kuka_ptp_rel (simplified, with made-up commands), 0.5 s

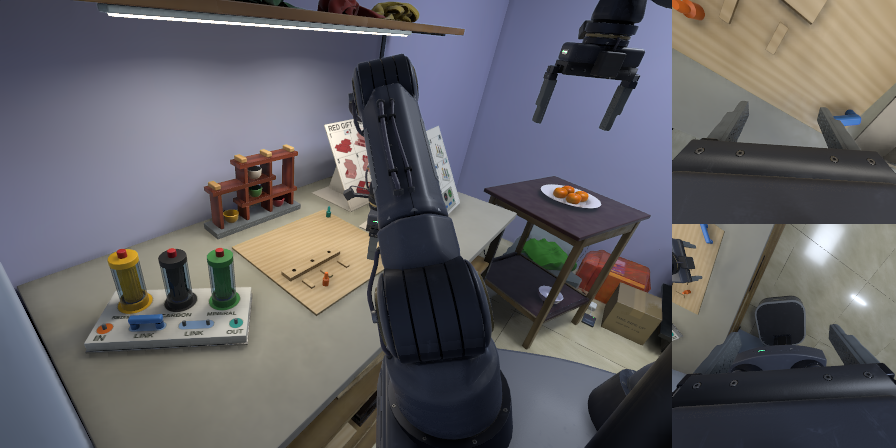R joints -40 26 -10 62 -13 102 30, 441 -65 485, 0 0 -100, 0 -100 0, 110. L joints 3 52 -5 81 -22 48 91, 553 245 81, -1 0 -100, 99 -15 -1, 86. Torso joints 573. Base. Camera -250 300 603, 86 6 -50, 12 -99 8

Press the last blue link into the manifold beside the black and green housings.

R: PTP_REL {A1 -0.05, A2 -0.13, A3 0.00, A4 0.32, A5 -0.02, A6 -0.20, A7 0.08}
L: PTP_REL {A1 -2.86, A2 13.60, A3 0.46, A4 -23.72, A5 2.99, A6 10.98, A7 8.56}
SET_torso({t1 1.0})
